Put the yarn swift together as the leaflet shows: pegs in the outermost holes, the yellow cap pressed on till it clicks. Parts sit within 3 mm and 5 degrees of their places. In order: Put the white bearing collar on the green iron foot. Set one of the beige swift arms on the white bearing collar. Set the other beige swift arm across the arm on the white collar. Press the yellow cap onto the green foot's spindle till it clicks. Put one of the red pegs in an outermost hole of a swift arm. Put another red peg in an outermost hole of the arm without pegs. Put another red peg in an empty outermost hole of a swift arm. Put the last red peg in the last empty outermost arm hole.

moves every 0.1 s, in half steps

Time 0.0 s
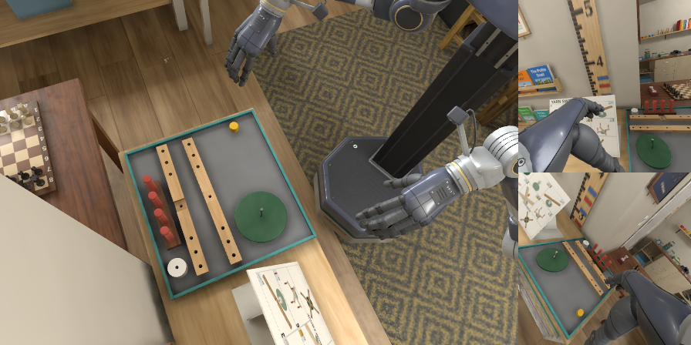C567 R506672393500600500431500428096t515488623i521606624m504606625r487607622l472604602e542671469 L565662306447584513563529573096t515512623i521394624m504394625r487393622l472396602e657685291

R504500501 L504502501
R504494501 L504496501
R502482501e497476497 L502482501e496476499
R503466499e497460497 L503466499e498460499
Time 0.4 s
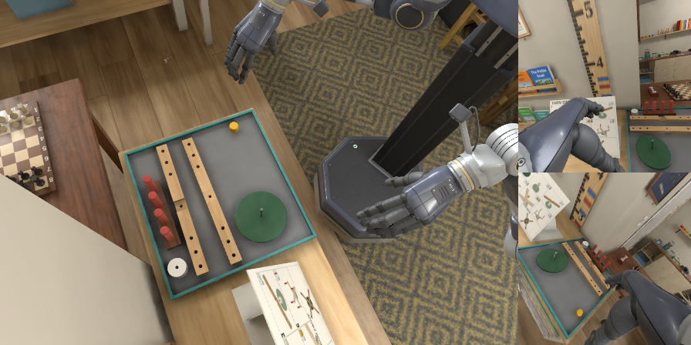C567 R506669393500600500431500428096t515488623i521606624m504606625r487607622l472604602e541669469 L565659306447584513563529573096t515512623i521394624m504394625r487393622l472396602e656683291

R504458499e497454497 L504458499e498454499
R504462499e499456497 L504462499e498458499
R504472499e498466499 L504472501e500466500
R502488501 L502488501
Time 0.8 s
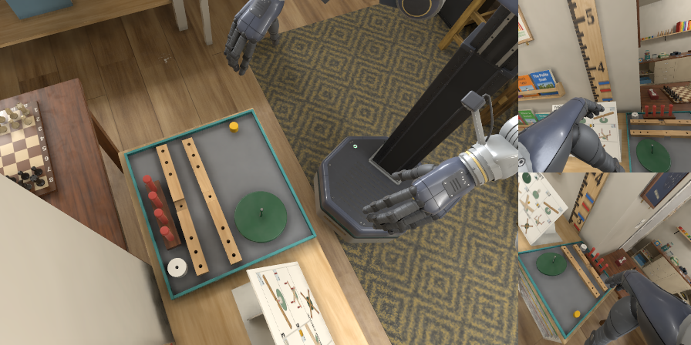C567 R506661393500600500431500428096t515488623i521606624m504606625r487607622l472604602e542661469 L565651306447584513563529573096t515512623i521394624m504394625r487393622l472396602e656674291

hold
hold
hold
hold
hold
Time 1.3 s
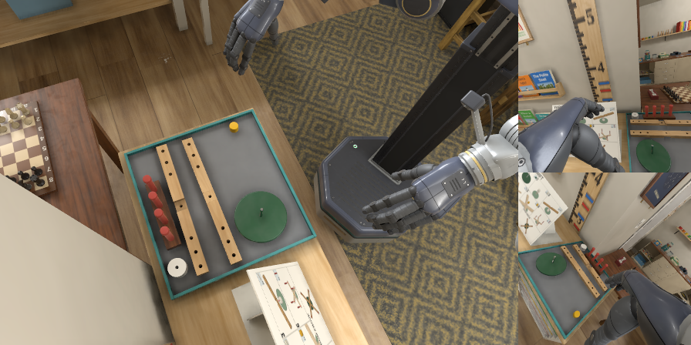C567 R506661393501600500431500428096t515488623i521606624m504606625r487607622l472604602e541661469 L565651306447584513563528573096t515512623i521394624m504394625r487393622l472396602e656674291

B506503494
B515507483
B526511471
B536514462
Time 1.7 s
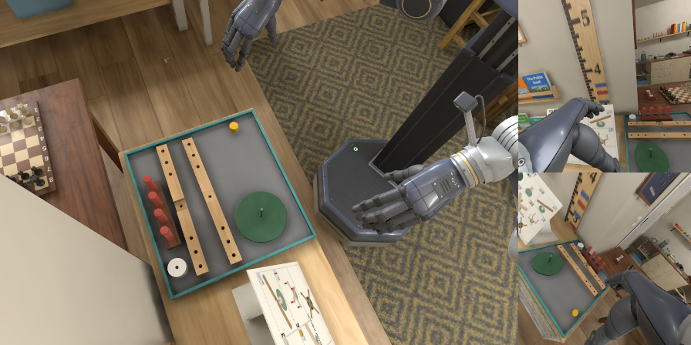C567 R505661395500600500428500430096t515488623i521606624m504606625r487607622l472604602e542660468 L561651306447584514565529570096t515512623i521394624m504394625r487393622l472396602e648674285

B544517454
B548519448
B550520445
B551520445
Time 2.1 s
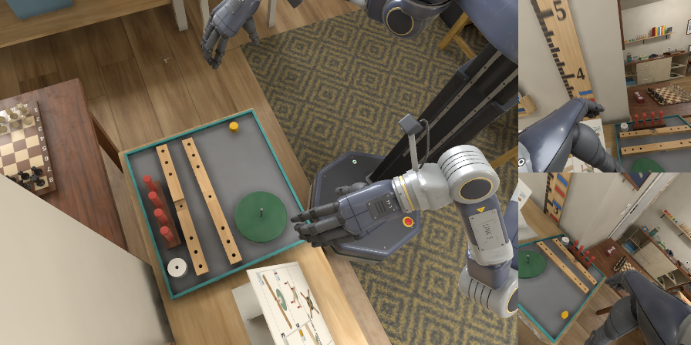C567 R491663397501600500418501443096t515488623i521606624m504606625r487607622l472604602e544660465 L532653300452584523576528558096t515512623i521394624m504394625r487393622l472396602e621674266

B549519447
B543517453
B536515461
B528511470
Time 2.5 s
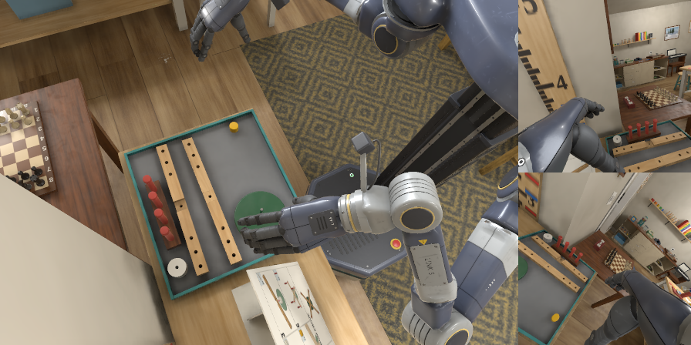C567 R485661399500600501410501456096t515488623i521606624m504606625r487607622l472604602e547661462 L511652296455584531584528547096t515512623i521394624m504394625r487393622l472396602e592673253

B518507480
hold
hold
hold
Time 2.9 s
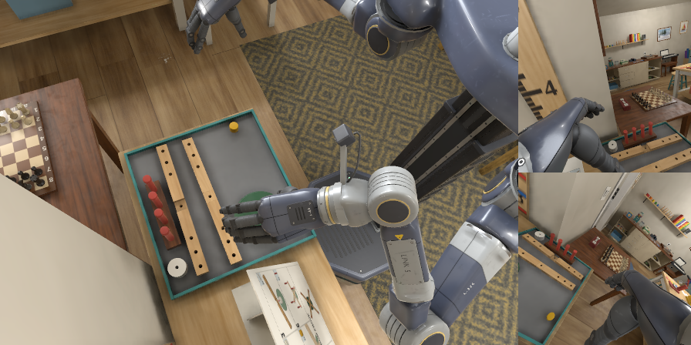C567 R484661403500600500409500459096t515488623i521606624m504606625r487607622l472604602e548661462 L506652300456584532585529544096t515512623i521394624m504394625r487393622l472396602e584673251

hold
hold
hold
hold
